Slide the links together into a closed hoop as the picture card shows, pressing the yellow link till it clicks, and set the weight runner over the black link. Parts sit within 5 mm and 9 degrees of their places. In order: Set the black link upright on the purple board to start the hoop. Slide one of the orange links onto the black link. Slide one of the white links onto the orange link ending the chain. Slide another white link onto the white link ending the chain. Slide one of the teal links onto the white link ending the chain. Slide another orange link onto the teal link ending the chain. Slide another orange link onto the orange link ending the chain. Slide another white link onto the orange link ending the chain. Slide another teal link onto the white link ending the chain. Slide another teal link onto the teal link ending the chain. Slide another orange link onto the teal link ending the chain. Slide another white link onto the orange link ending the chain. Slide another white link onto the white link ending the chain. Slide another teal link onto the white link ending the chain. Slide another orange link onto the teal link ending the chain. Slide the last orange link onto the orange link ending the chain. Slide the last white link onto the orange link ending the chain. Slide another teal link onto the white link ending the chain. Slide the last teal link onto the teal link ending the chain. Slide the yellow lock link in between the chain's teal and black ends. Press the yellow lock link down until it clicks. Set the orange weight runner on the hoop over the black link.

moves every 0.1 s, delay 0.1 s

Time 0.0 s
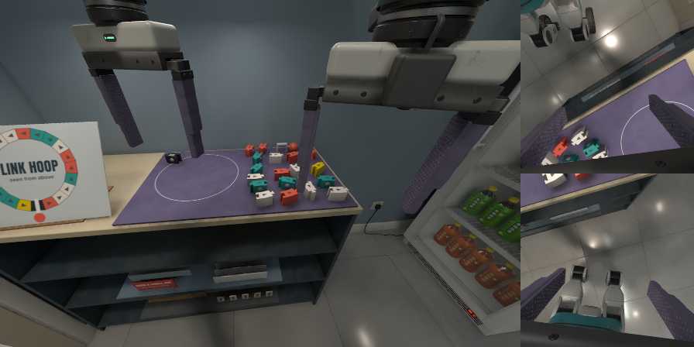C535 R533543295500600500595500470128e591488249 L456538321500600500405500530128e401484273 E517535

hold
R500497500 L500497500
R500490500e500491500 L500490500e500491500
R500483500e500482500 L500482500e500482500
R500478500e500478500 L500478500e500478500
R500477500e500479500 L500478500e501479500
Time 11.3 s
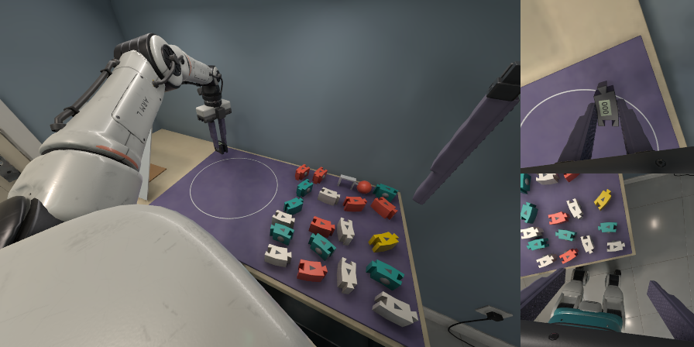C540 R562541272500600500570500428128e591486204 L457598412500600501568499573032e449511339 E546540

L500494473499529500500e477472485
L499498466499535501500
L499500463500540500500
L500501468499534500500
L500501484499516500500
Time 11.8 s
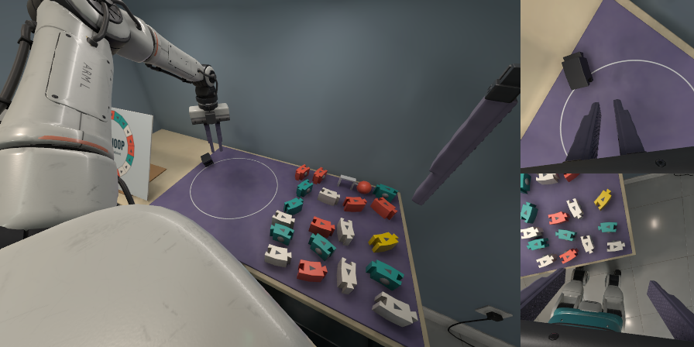C540 R562541272500600500570500428128e591486204 L457597395500600501599500517021e435498330 E546540

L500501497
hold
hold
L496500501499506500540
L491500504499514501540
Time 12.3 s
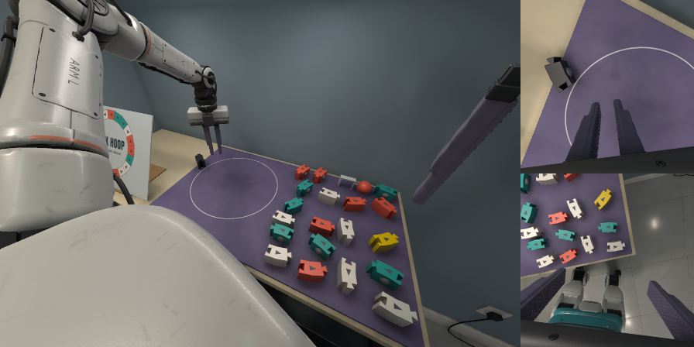C540 R562541272500600500570500428128e591486204 L456597394500600500599500511021e434498329 E546540

L486502507498523501540
L482503509497530502540
L477505511496536503540
L475506512496540503524
L474508512496542502500
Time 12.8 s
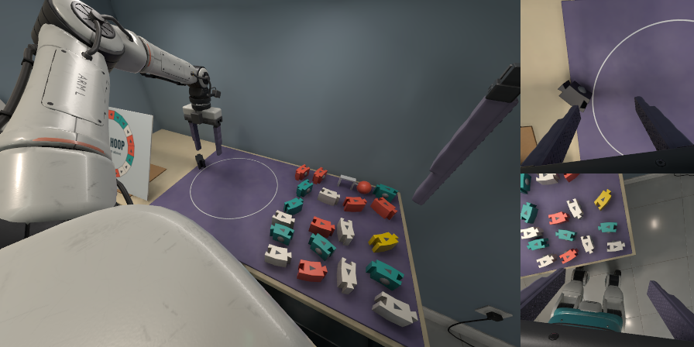C540 R562541272500600500570500428128e591486204 L445599399495600495588502452089e431507333 E546540

L475509512496541502500
L478510511496535502500
L482509509497529502500
L487507507499521502500
L493504504500513501500
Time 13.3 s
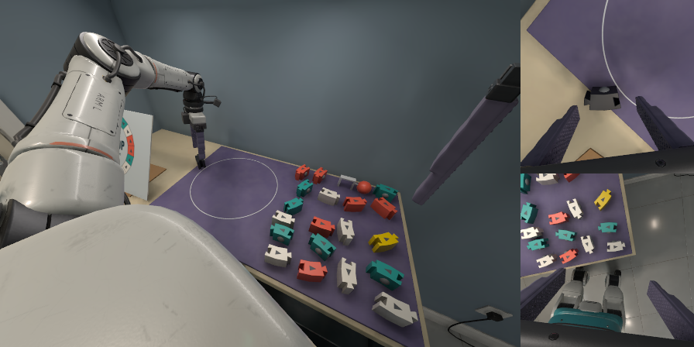C540 R562541272500600500570500428128e591486204 L434603405488599494544500410089e431516337 E546540

L497502502500506501500
hold
L500500501500500500500
L500500500
L500502500
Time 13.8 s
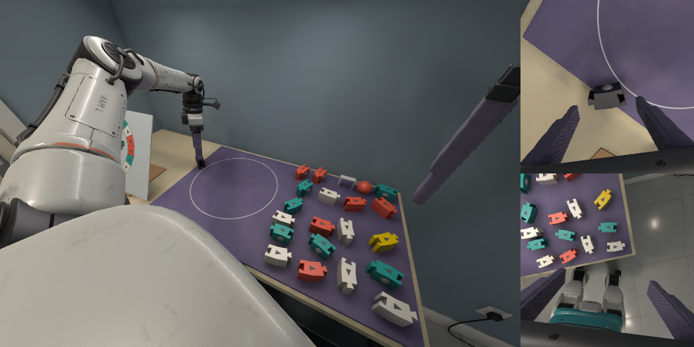C540 R562541272500600500570500428128e591486204 L433604405487599495539500408089e431517337 E546540

L500513500
L500525501
L500526501
L500520500
L500513500
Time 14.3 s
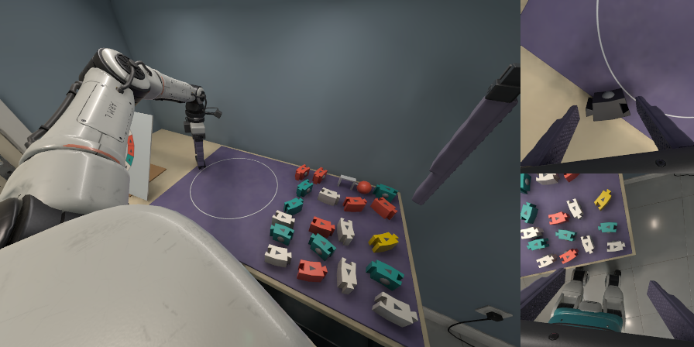C540 R562541272500600500570500428128e591486204 L433614405487599494539500408089e433521339 E546540

L500507500500500500462
L500503500
hold
L500500500
hold
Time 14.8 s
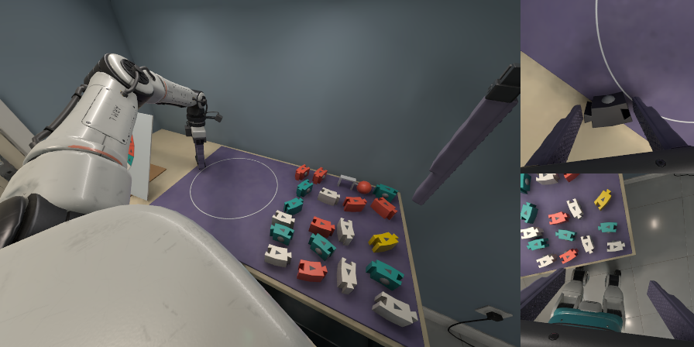C540 R562541272500600500570500428128e591486204 L433617405487599494539500408066e433523340 E546540

hold
L500499500
L500494500
L501488499
L507484493500504500500
L514482485500509500500
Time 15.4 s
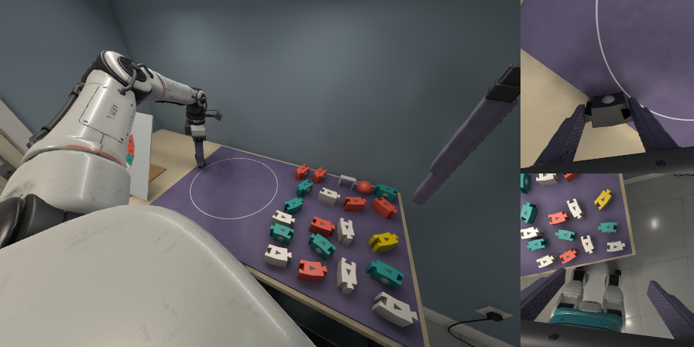C540 R562541272500600500570500428128e591486204 L434613405487599495538500407066e432519338 E546540

L524483475500515500500
L532487466499520500500
L539493460499523500500
L543498456499526500500
L544500454499527500500e503478489
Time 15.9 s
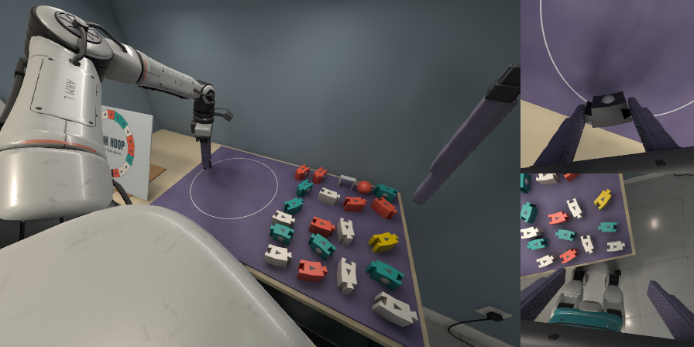C540 R562541272500600500570500428128e591486204 L450606388486599501503501400066e425504330 E546540

L544501453499527500500
L544503454498527499500
L544505456498526499500
L538508461499523500500
L531511468499519500500
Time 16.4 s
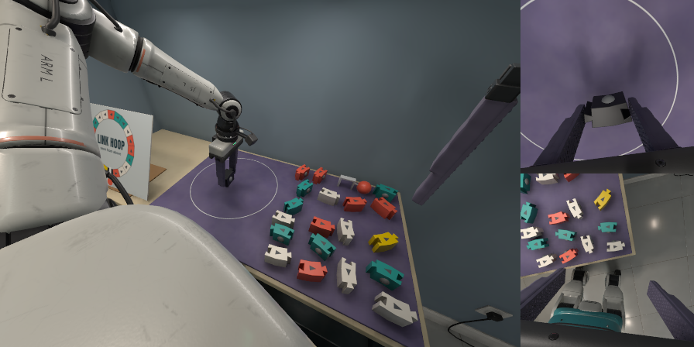C540 R562541272500600500570500428128e591486204 L475608363487599507453500412066e433496327 E546540

L522513478499513499500
L513514486499508499500
L506513493
L502510498
L501507500
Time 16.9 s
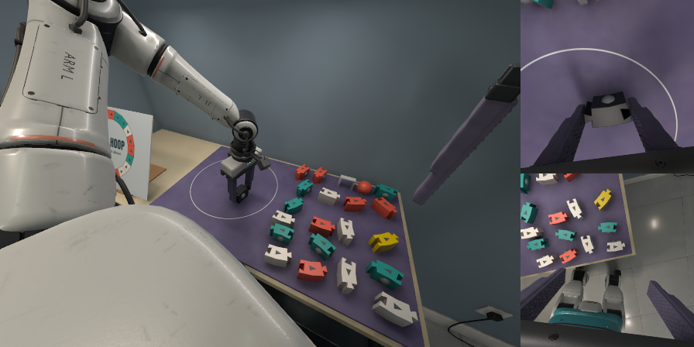C540 R562541272500600500570500428128e591486204 L483615354489599508438499422066e439497330 E546540

L500504500500500500522
hold
hold
hold
L500501500
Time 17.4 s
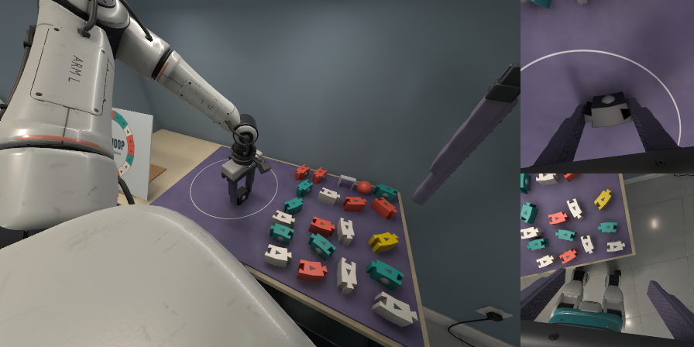C540 R562541272500600500570500428128e591486204 L483616354489599508438500422074e439498331 E546540

hold
L500500500501500500500
L499500501504500504500e512497500
L499500501508500510500e526497503
L499500500513500518500e545501506
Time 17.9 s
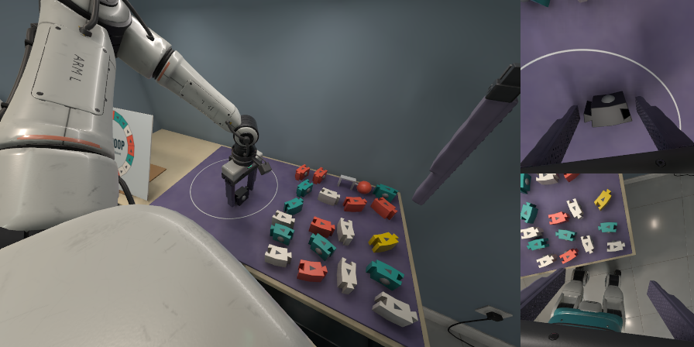C540 R562541272500600500570500428128e591486204 L483617354484598513438500422088e445497331 E546540

L499499501518500523500e559508508
L500499501519500523500e555521510
L500500501516500520500e539536514
L499500500512500515500e521536514
L499499500508500509500e511526509
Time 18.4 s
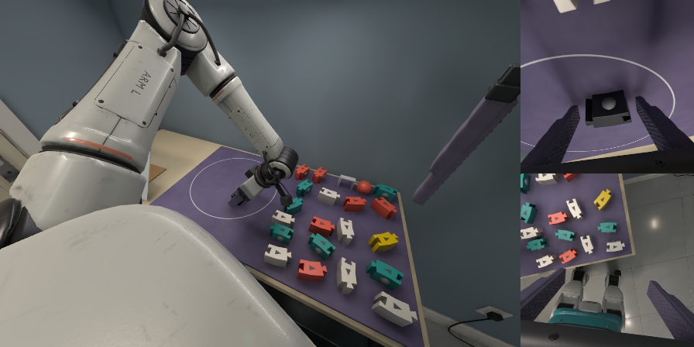C540 R562541272500600500570500428128e591486204 L483616354449576540438499421088e469510337 E546540

L500499501504500504500
hold
hold
hold
L500500500500500500462
hold
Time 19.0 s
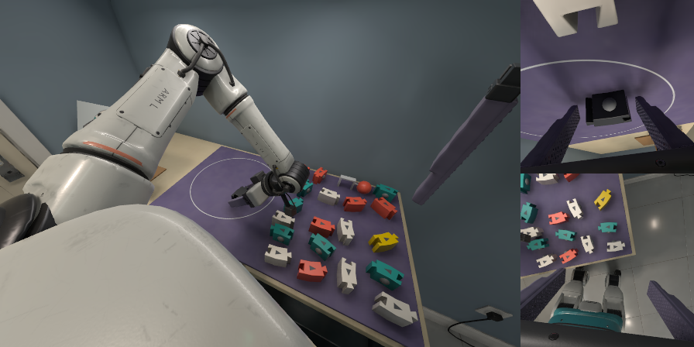C540 R562541272500600500570500428128e591486204 L483616355445571544438500421088e471513338 E546540

hold
hold
hold
hold
Le498501501
L500496500e494502502
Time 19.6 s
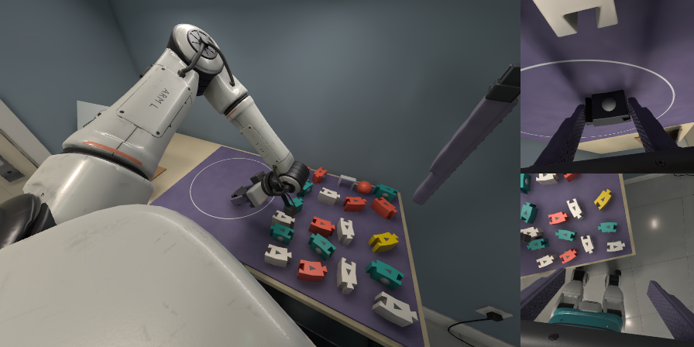C540 R562541272500600500570500428128e591486204 L483616355445571544438500421066e471513338 E546540

L499491500499500500500e489499502
L499489500496500496500e476494502
L500489499492500490500e460492501
L500491500487500483500
L500494499482500478500
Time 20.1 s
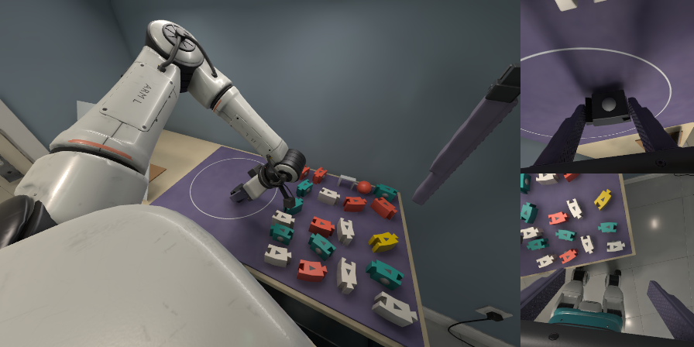C540 R562541272500600500570500428128e591486204 L483611355453580537438500422066e451510339 E546540

L500497499478500473500
L501499499476500470500
L502501499476500469500
L502502499476500470500
L501502498475500470500
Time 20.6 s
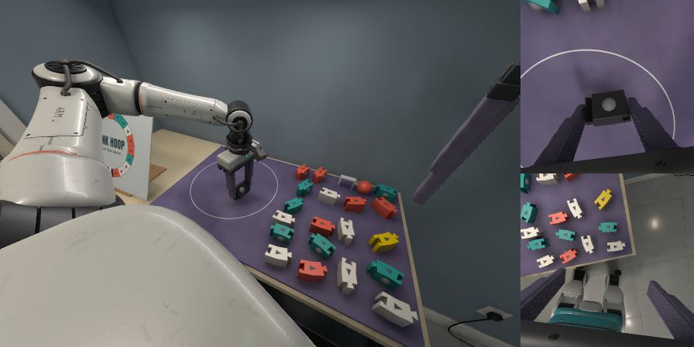C540 R562541272500600500570500428128e591486204 L483610354506600496438500422066e408533329 E546540

L501503498475500470500
L501505498479500474500
L501506499484500479500
L501508500489500485500
L500509501493500491500
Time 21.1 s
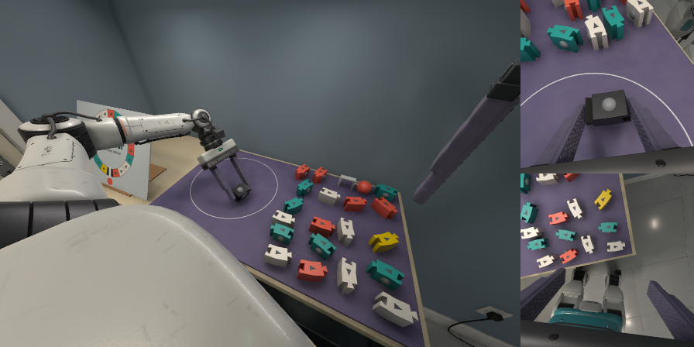C540 R562541272500600500570500428128e591486204 L484612353551576459438500422066e403542325 E546540

L501509501497500496500
L501508500
L500506500500500500500
L500504500500500499523
hold
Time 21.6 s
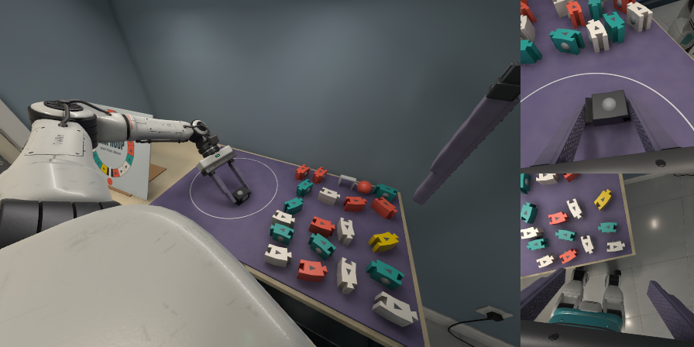C540 R562541272500600500570500428128e591486204 L484616354555571456438500422066e407538328 E546540

hold
hold
L500500500500500501500
L500500500503500505500
L500500499508500510500
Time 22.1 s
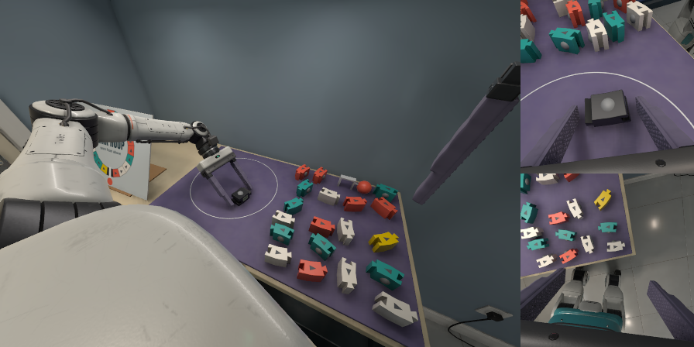C540 R562541272500600500570500428128e591486204 L484617354554572457438500422089e406539327 E546540

L499501499513500517500
L499501501518500523500
L499501502523500528500
L499500503525500530500e526460519
L498500502524500530500
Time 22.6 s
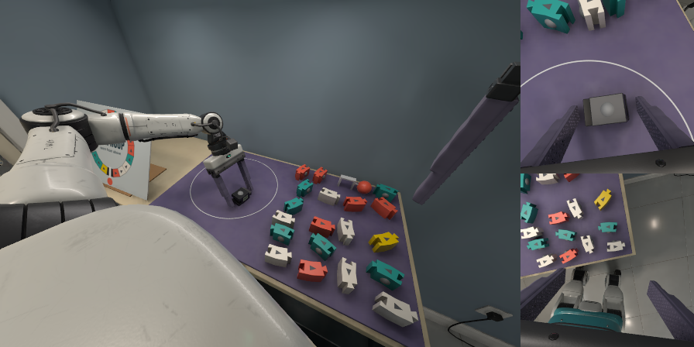C540 R562541272500600500570500428128e591486204 L483617354519597485438500422089e409533329 E546540

L498501501523500530500
L498499502524499530500e583448521
L499499501524499529500
L499499501521500526500
L500498501517500522500e574502502
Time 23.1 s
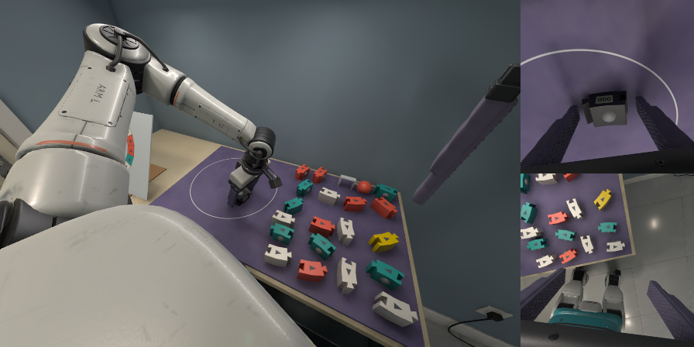C540 R562541272500600500570500428128e591486204 L483617354462588529438500422089e455510339 E546540

L501499501513500516500e546515503
L500500500508500510500e525517503
L499500500504500505500
hold
hold
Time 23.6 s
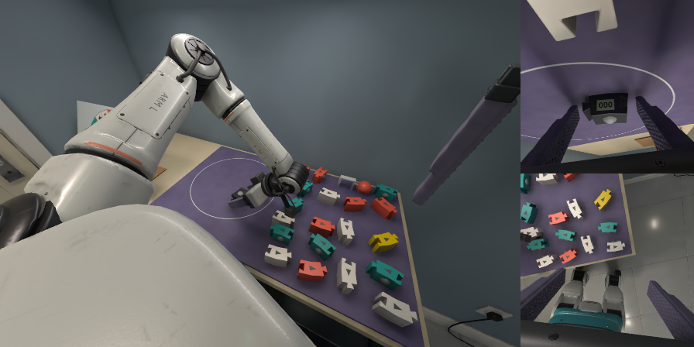C540 R562541272500600500570500428128e591486204 L483617355444571544438500421089e469516339 E546540

L500499500500500500462
hold
hold
hold
hold
hold
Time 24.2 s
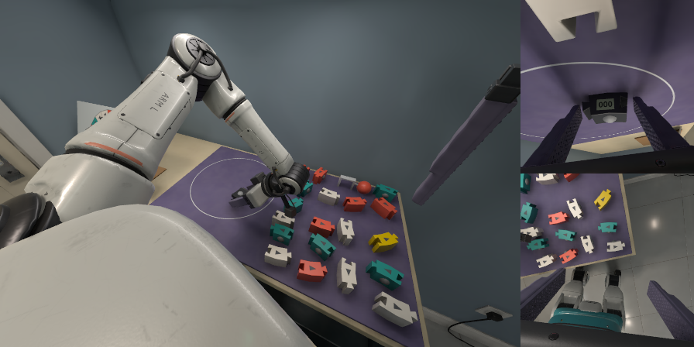C540 R562541272500600500570500428128e591486204 L483617355444571544438500422067e469516339 E546540

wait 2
L500499500
L500494500
L500490500499500498500
L500489500495500494500
L500490500490500488500e453492501
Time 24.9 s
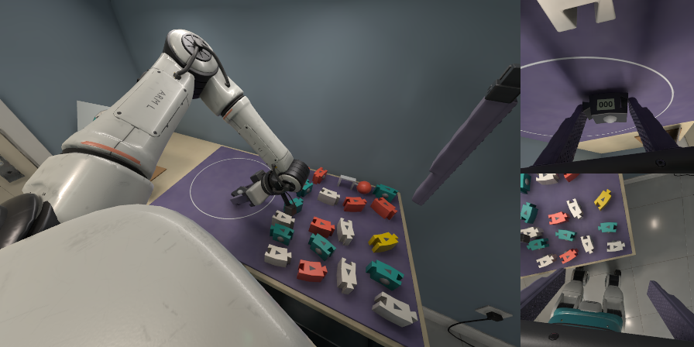C540 R562541272500600500570500428128e591486204 L483614355446573543438500422066e463513339 E546540

L500492500485500481500e429498499
L500494499481500476500e414512494
L500497498477500472500e408529486
L501498499476500470500
L502500499476500469500
